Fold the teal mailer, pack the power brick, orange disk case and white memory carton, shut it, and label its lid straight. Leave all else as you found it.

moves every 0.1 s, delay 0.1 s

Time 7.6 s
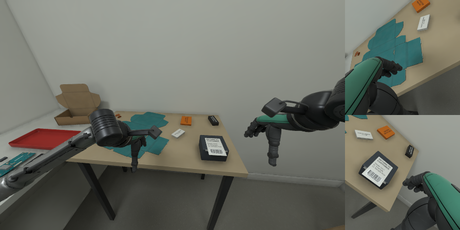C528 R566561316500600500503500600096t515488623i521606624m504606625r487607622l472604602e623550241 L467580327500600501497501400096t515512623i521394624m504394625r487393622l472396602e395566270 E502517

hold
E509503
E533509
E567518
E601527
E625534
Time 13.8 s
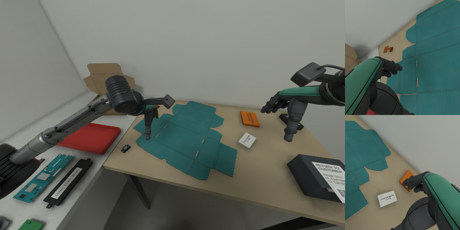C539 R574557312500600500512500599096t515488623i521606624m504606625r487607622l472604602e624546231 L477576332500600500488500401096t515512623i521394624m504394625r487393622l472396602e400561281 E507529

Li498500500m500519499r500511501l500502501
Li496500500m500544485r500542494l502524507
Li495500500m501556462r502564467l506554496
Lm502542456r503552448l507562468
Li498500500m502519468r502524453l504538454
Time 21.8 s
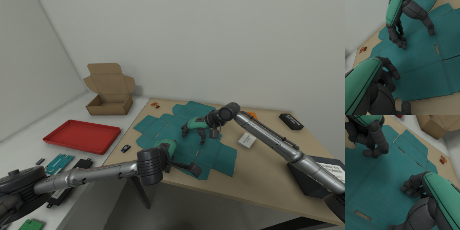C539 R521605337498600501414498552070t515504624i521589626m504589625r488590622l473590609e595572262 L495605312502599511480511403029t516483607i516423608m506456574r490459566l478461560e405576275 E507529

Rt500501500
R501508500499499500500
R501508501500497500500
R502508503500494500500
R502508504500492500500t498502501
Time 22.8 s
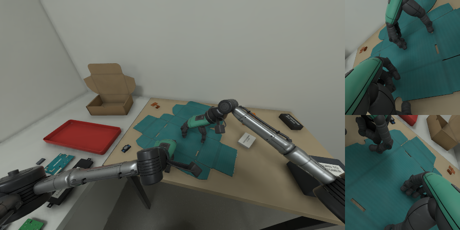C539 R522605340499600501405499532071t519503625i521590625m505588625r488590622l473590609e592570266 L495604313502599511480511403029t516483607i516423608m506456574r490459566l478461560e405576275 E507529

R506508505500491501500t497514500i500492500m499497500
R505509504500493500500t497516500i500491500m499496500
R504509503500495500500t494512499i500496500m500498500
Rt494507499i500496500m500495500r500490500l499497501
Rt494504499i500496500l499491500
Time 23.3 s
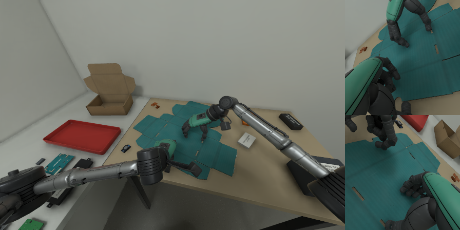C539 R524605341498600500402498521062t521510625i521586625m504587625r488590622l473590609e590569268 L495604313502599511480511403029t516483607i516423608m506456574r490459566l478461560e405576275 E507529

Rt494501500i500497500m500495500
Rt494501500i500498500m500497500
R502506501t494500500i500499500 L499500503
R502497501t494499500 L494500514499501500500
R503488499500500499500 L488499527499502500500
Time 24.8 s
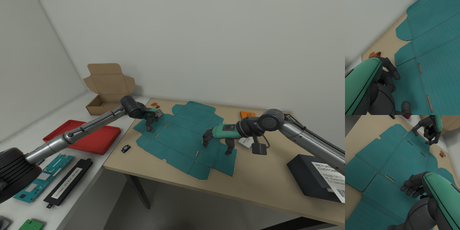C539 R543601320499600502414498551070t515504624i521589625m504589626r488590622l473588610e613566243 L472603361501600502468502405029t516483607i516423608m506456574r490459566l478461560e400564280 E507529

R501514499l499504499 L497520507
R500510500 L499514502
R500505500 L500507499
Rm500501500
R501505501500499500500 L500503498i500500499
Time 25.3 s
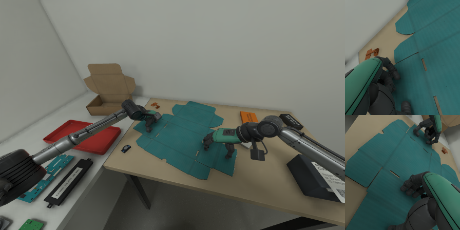C539 R544605319499600501414498551070t514504624i521589625m504589625r488590622l472591608e614567241 L470610364501600503468503405028t516483606i516423608m506456574r490459566l478461560e402566280 E507528

R502505503500497500500 L499503497500498500500
R504505506499495500500t500501500 L497503494500495500500
R506505510499493500500m500501500 L495503491499493500500
R507504513500492500500 L495503489499492501500
R508504514500491500500t496501500 L496503487500491501500t501503501
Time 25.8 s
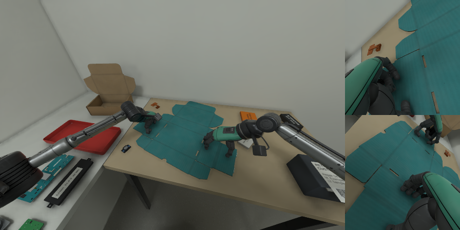C539 R545605322499600500410499544070t518504624i521589625m505589625r488590622l472592608e613567243 L469610362501600502475502403027t516482606i516423607m506456574r490459566l478461560e401566279 E507529

R508504514500490500500t496501500m499501501 L497503486500490500500
R508504514500490500500t495502500 L497503485499490500500t501504501
R508505513500491500500 L499503485499491500500
R508505512500492500500t495502500 L500503486500492500500
R508505510500492500500 L501504487500493500500
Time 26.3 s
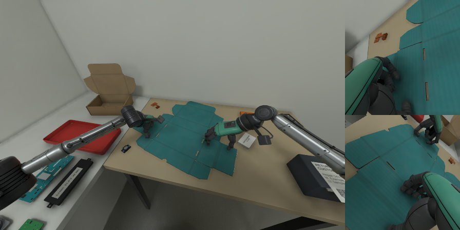C539 R549605329498600501404498529070t516504624i521589625m504590625r488590622l472592608e609568249 L467609355500600503492503400028t516483607i516423607m506456574r490459566l478461560e399567276 E507529

R506505508500493500500m499499501 L501504489499494500500t500503500e498500499
R505505506500495500500 L501504491499495501500t500504500
R504505505500497500500 L501504494
Rt496500499m500498500 L501504496500498500500
Rm500497500 L501504498500499500500
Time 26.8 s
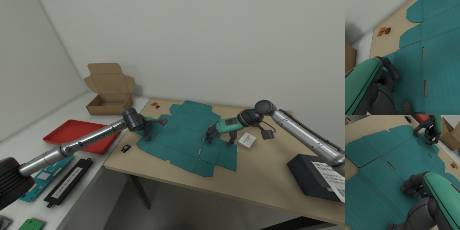C539 R551605332498600501402498521069t515506624i521589625m504591626r488590622l472592608e607568253 L468609351500600503500503400028t516483607i516423607m506456574r490459566l478461560e398567276 E507529

Rt496499500
hold
R501503501m500497500 L500501499
R501491500t497499500m500497500e502493502 L500490499
R499479497500501501500t498499500 L500478504499501500500
R492478481501507503500t502499500m500499500 L497478522497507501500t500499499
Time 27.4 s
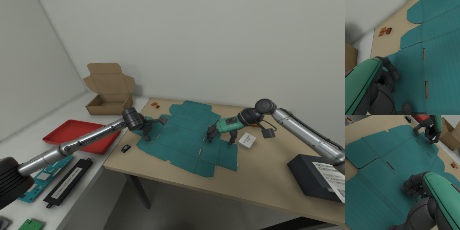C539 R551602331499600501402498521069t512505624i521589625m504588625r488590622l472592608e607567253 L468607350500600502500502400031t516486607i516423607m506456574r490459566l478461560e398567275 E507529

R484487462502513505500t503500500m500501500 L494488540494514502500t500498499
R480495452503517507500t503500500 L492495551492517501500
R480499453503517508500 L492499552492517501500
R482506459502514507500m500501500 L494506545494515501500
R485512467501511505500 L495513535496512501500
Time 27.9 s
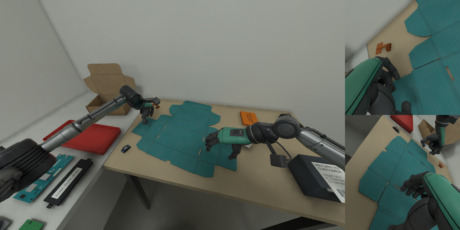C539 R542598312489599507411487545069t515504624i521589625m504589625r488590622l472592608e618563235 L464603372497599490475489404029t516483607i516423607m506456574r490459566l478461560e407562285 E507529

R491516481500506503500 L497517520
R497515494 L498516507500502500500
R502509504 L497511496
R504503508 L496504491
R505501508501498500500 L495500490501498500500
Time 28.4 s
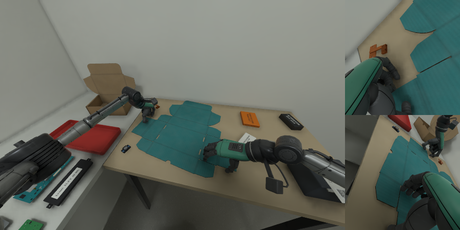C539 R539604306486599508416484551070t515504624i521589625m504589625r488590622l472592608e621561226 L463609378495599487467486407029t516483607i516423607m506456574r490459566l478461560e414562289 E507529

R506501506501496500500 L495500491500496500500
R508501507500495500500 L494500490500494500500
R509501508500493500500 L493500488500493500500
R509501509500492500500t498499500 L492501486499493500500
R508501509500492500500 L492501486499493500500i500500501e486498492
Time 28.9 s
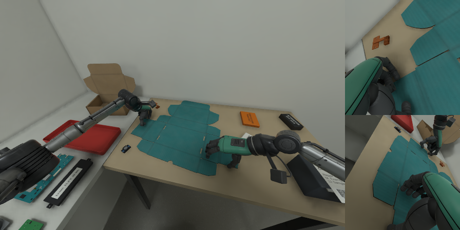C539 R543604310486599507411484544069t516505624i521589625m504589625r488590622l472592608e620563229 L459609372497599487476487404029t516483607i516423607m506456574r490459566l478461560e408564286 E507529

R508501509500493500500e498502509 L493500486500493500500
R507501508500493500500t497500500 L494500487500493500500
R506501508500494500500 L495500489499494500500
R505501506501495501500 L496500492499495500500
R504501505501496501500 L497500494500496500500
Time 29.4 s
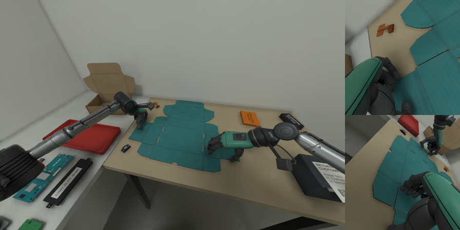C539 R547604314485599505407484533070t515504625i521589625m504589625r488590622l472592608e618564233 L456609365498599487488487402029t516483607i516423608m506456574r490459566l478461560e401563281 E507529

R503501503500497500500 L499500495
L499500498
R501501501
Rt498499499
hold
R500499500 L501498500
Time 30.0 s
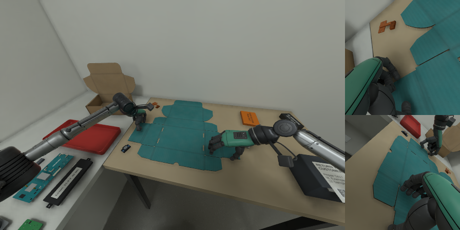C539 R548604315485599505406484530069t515505624i521589625m504589625r488590622l472592608e617564235 L455609364499599487491487401029t516483607i516423608m506456574r490459566l478461560e400563280 E507529

R499489498t499498500 L501486502
R497478499t500499500 L504475500
R487481512500499498500t501500501 L515478484502501500500
R475491526499497495500t502501501 L526488467504502499500
R469499535498496494500 L531497457505503499500
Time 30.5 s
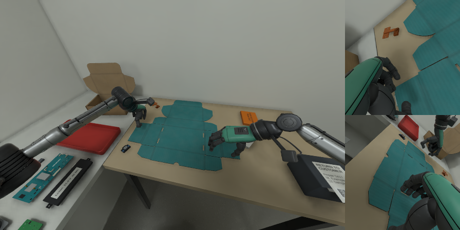C539 R545598317486599505406485529071t513503624i521589625m504589625r488590622l472592608e616564238 L458601362499599488490488401029t516483607i516423608m506456574r490459566l478461560e399561281 E507529

R468502538498497493500 L533500455506503499500
R468504538498497493500 L534501454506503499500e496505492
R469504536499497494500 L535501454505503499500
R474503530500497495500 L534501454505503499500
R481503521500498496500 L534502454505503499500
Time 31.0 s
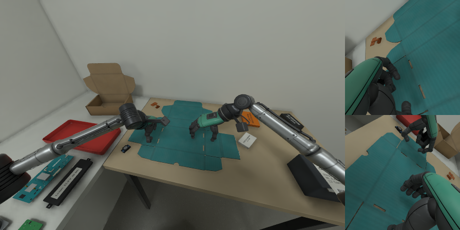C539 R530599336497600500403497523070t515504625i521589625m504589625r488590622l472592608e597567263 L476601339500600500485500401029t516483607i516423608m506456574r490459566l478461560e397565276 E507529

R490501511 L534501454505503499500
L533501456505503499500
L527504464505503499500
L519507474503502500500e511510502
R500500500 L510505487501501500500
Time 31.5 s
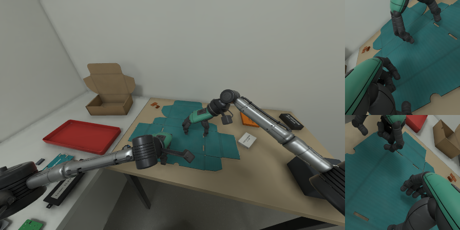C539 R525600342501600500402501521070t515504625i521589625m504589625r488590622l472592608e591566269 L492602317502600510480510403029t516483607i516423608m506456574r490459566l478461560e403573275 E507529

hold
hold
hold
hold
L500500500e497490506
Le495480512
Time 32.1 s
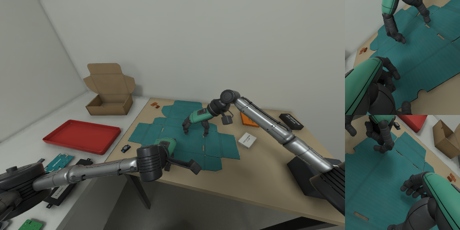C539 R525600342500600500402500522070t515504625i521589625m504589625r488590622l472592608e591566269 L495603313502599511479511403029t516483607i516423608m506456574r490459566l478461560e405574276 E507529

L499500500e495476514
Le496476513
Le498476512
Le499476511
L499500500
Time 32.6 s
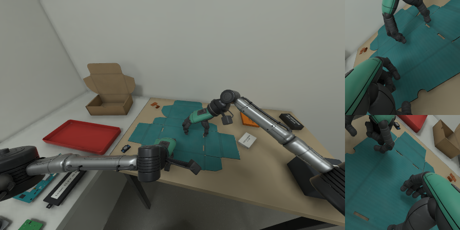C539 R525600342500600500402500522070t515504625i521589625m504589625r488590622l472592608e591566269 L495604313502599511479511403029t516483607i516423608m506456574r490459566l478461560e403563282 E507529

hold
hold
hold
R500510501 L501507500
R500520501 L501513500
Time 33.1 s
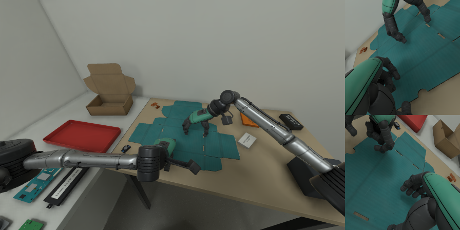C539 R525600342500600500402500522070t515504625i521589625m504589625r488590622l472592608e591566269 L495604313502599511479511403029t516483607i516423608m506456574r490459566l478461560e403559284 E507529

R500521500 L500515499e501503500
R501515500 L500511500
R502512499 L500507502
R502512499499500498500 L501504504
Rm500502501 L502502507
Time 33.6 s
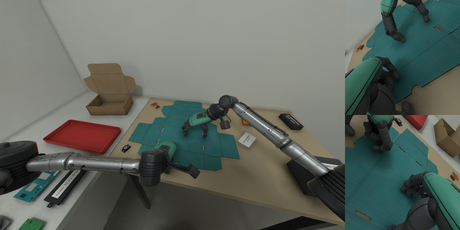C539 R524605343500600501402499522069t515504625i521589625m504588625r488590622l472592608e590569269 L495610314502599511479511403029t516483607i516423608m506456574r490459566l478461560e403561284 E507528

L502501509
Rt500500499 L501501509
Rm500503501 L501501508501499500500
Ri500500501 L501499506507500499500
R501512500i500500501m500503502 L501497504513500497500t500499500
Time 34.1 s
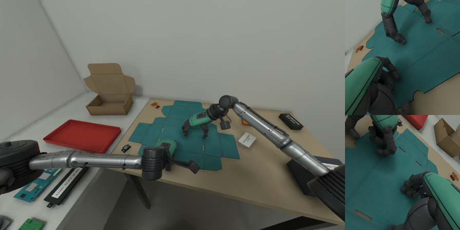C539 R524605343499600502402499522070t515504624i521589625m504588625r488590622l472592608e590569269 L496609317502599511479511403029t516484607i516423608m506456574r490459566l478461560e404561285 E507529

R501512500 L500495503516500497500
Rt501500501 L500494503517500497500t500497499
L500493503516500496500
R501512499498499497500 L500491503515500496500t501496498e498502497
Rm501504501 L501490503514500497500e500501498
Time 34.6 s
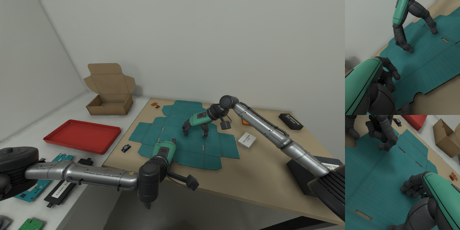C539 R525605343499600502402498522069t515504624i521589626m504588625r488590622l472592608e590569269 L496607317507593536480536409031t515485608i516423608m506456574r490459566l478461560e402564282 E507529

L502490504512500497500t501496498e501502498
Rt501500500 L502490505508499498500t501496498e501501500
Ri501500500m502504501 L501491506
L501490505t500501500
L501488506499500500500t500502501
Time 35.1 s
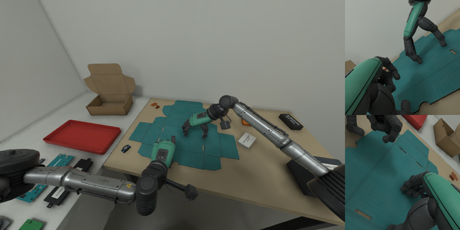C539 R525605343499600502402499522070t515504625i521590626m504589625r488590622l472592608e590569269 L496602319510585551482552416026t516481606i516423608m506456574r490459566l478461560e402564281 E507529

Rm501504501 L502487510496500501500
Ri501499500 L503488513491500502500
L503489516488500502500t500501500
Rt499500500 L503491518487500503500
Rm501505502 L504496521487500503500e507487511
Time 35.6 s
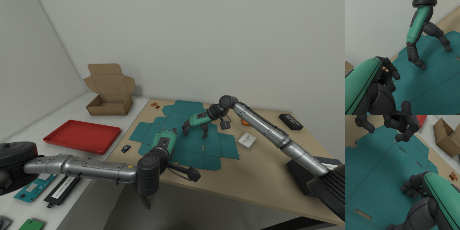C539 R525605343499600502402499522070t516504624i521590626m504589625r488590622l472592608e590569269 L497596323508591541481542411028t516483607i516423608m506456574r490459566l478461560e403560284 E507529

Ri501499500 L505502523486500503500
L505507522486500503500
L504509520488500502500
L503508518493500501500
Rm502506502 L503508516
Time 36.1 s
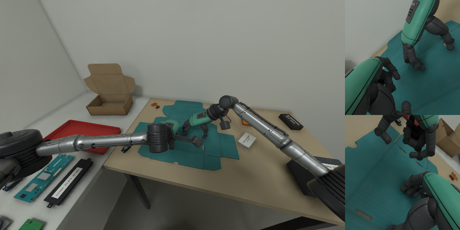C539 R525605343499600502402499522070t515504624i521589625m504589625r488590622l472592608e590569269 L499597333503598518480519404029t516483607i516423608m506456574r490459566l478461560e407556289 E507529

L503507515
L502508513
L502508511500500500500
L502508509
L501508508
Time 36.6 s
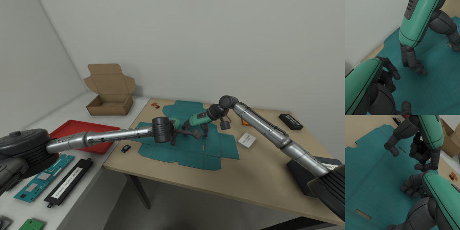C539 R525605343499600502402499522070t515504624i522589625m504589625r488590622l472592608e590569269 L501601340503599516480516403029t516483607i516423608m506456574r490459566l478461560e410557290 E507529

L501508506
Ri499499500 L500506504
L500502501
L499496497
Rm502507502 L498490493e496493501
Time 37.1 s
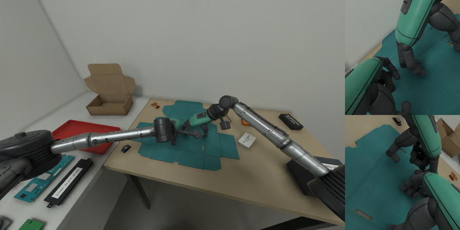C539 R525605343499600502402499522069t515504624i521589625m504589625r488590622l472592608e590569269 L501604342503599516480516403029t516483607i516423608m506456574r490459566l478461560e411558290 E507529

L497488489
L497489485
L497493483
L496497483
Rt499499500 L496501485
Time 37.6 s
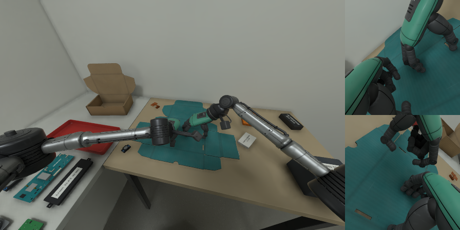C539 R525605343499600502402499522069t515505624i521589625m504589625r488590622l472592608e590569269 L500598335503599516480517404029t516483607i516423608m506456574r490459566l478461560e408556290 E507529

Ri500501500m502507501 L497503488
L498503493
Rt498499500 L499503496
hold
L500501500
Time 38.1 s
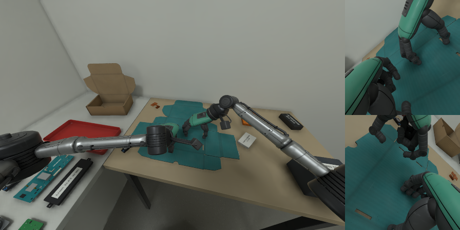C539 R525605343499600502402499522069t515505624i521589625m504589625r488590622l472592608e590569269 L498599329503599516480517404029t516483607i516423608m506456574r490459566l478461560e406557288 E507529

hold
Ri501500500
hold
Rm501502502
Ri501501500m500500502
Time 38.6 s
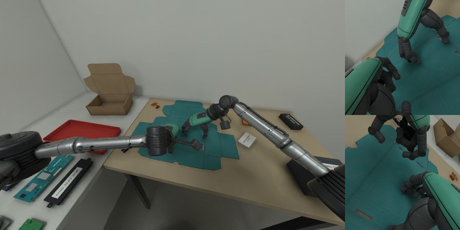C539 R524605343499600502402499522072t515504624i521589625m505594625r488590622l472592608e590569269 L498599329503599516480516403029t516483607i516423608m506456574r490459566l478461560e406557288 E507529

Rm500498502 L501501502
Rm500497501
Rt500500499m500496501
hold
Rt500501500m500495502
Rm500494502 L498501496499500500500
Rt501502501i499500500m500493502 L496502488498501500500
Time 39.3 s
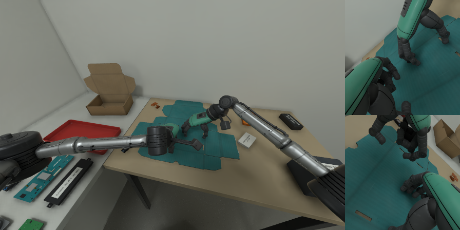C539 R524605343498600502402498521074t514503624i521589625m504594625r488590622l472592608e590569269 L499599329503599516480516403029t516483607i516423608m506456574r490459566l478461560e407557288 E507529

Rm500492501 L495503478497501500500e493498496
Rt501503500m500492501 L493503470497501501500
Rm500491501 L493506472497501501500
Rt501504500m500490501 L496512482
L498512492
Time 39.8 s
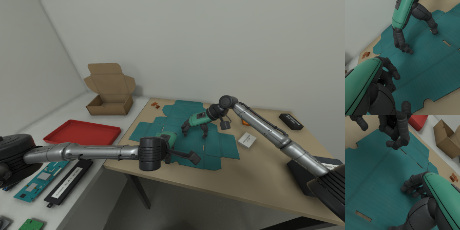C539 R524605343499600502402498521074t514502624i520589625m504593625r488590622l472592608e590569269 L496601317503599512478512403029t516483607i516423608m506456574r490459566l478461560e403557286 E507529

Rt502504501m500489501
Rt502505501
Rm500488501 L501500501
Rt502506501m500487501
hold
Rm501486500 L501502501
Rt502506500 L501507502
